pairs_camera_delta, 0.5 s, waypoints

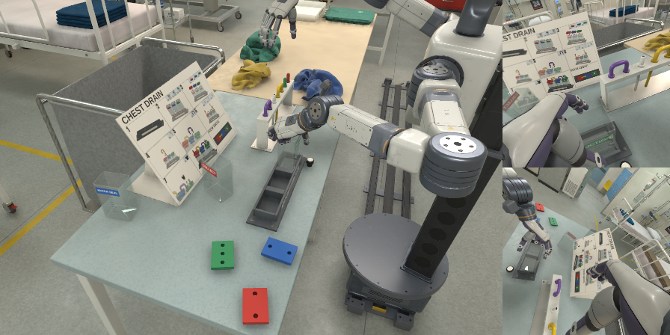R 99 -412 1095, -1 77 64, -71 44 -55, 96, tips 15 -12 123, 21 106 124, 4 106 125, -13 107 122, -28 104 102. L 121 -90 1058, 14 47 87, 94 21 -26, 85, tips 15 4 124, 24 -96 126, 7 -96 125, -10 -40 62, -22 -40 54. Camera 724, 0 -77 -63

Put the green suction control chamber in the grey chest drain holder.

R: position x=+0 y=+0 z=+0 thumb thumb_x=+0 thumb_y=+0 thumb_z=+0 | L: position x=+0 y=-13 z=-9 rotation rx=+0.1 ry=+0.1 rz=-0.1 grip=-1 thumb thumb_x=+0 thumb_y=-1 thumb_z=+0 index index_x=+0 index_y=-1 index_z=+0 middle middle_x=+0 middle_y=-1 middle_z=+0 ring ring_x=+0 ring_y=-1 ring_z=+8 little little_x=+0 little_y=+0 little_z=+4
